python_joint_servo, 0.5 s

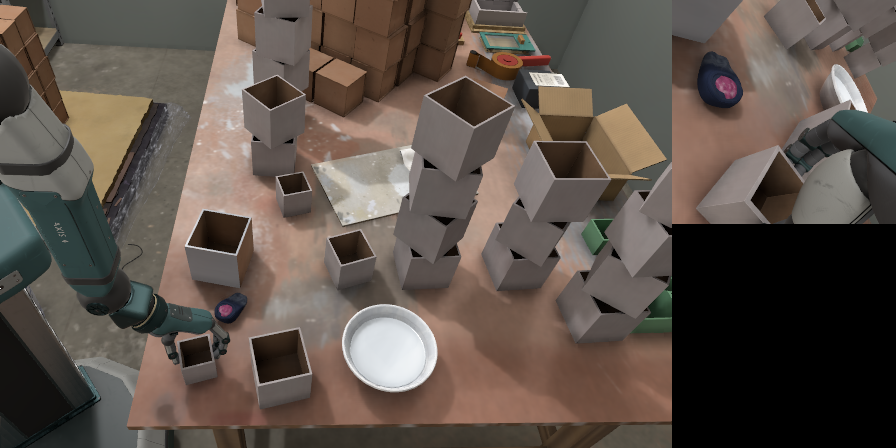R joints -52 45 135 -37 -21, 317 327 842, 19 -11 -98, 37 93 -3, 54, tips 15 12 124, 21 81 125, 4 81 126. Torso joints 711. Base. Camera 775 180 1709, -46 48 -74, 65 75 8
arm.servo_j([-0.899, 0.792, 2.352, -0.649, -0.368])
arm.gripper.move(0.054)
arm.move_thumb(0.015, 0.012, 0.124)
arm.move_index(0.021, 0.081, 0.125)
arm.move_middle(0.004, 0.081, 0.126)
torso.move(0.711)
base.move(0.000, 0.000, 0.000)

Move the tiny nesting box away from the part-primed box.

arm.servo_j([-0.898, 0.807, 2.346, -0.661, -0.369])
arm.gripper.move(0.041)
arm.move_thumb(0.015, 0.011, 0.124)
arm.move_index(0.021, 0.082, 0.125)
arm.move_middle(0.004, 0.082, 0.126)
